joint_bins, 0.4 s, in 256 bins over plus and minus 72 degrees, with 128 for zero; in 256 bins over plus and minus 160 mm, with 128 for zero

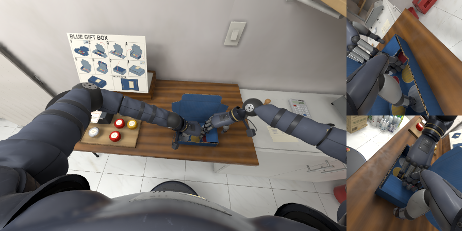R joints 54 52 -81 97 96 -53 -60, 443 -177 925, 0 -5 -100, -5 100 -5, 59, tips 15 9 125, 21 85 125, 4 82 125, -12 84 122, -27 86 110. L joints 69 19 -115 94 45 -25 11, 424 -60 877, 18 -1 -98, -6 100 -2, 76, tips 13 -1 124, 20 -91 125, 4 -92 125, -12 -94 122, -28 -95 107. Torso joints 847. Base. Head 7 57. Camera 116 9 1545, 54 6 -84, 11 -99 0

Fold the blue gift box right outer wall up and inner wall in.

125 126 128 125 127 130 126 63 129 149 125 128 116 127 128 121 126 128 124 128 128 124 128 128 128 128 128 128 128 128 203 128 128 128 128 128 128 128 128 128 128 128 128 128 128 128 128 128 128 128 128 128
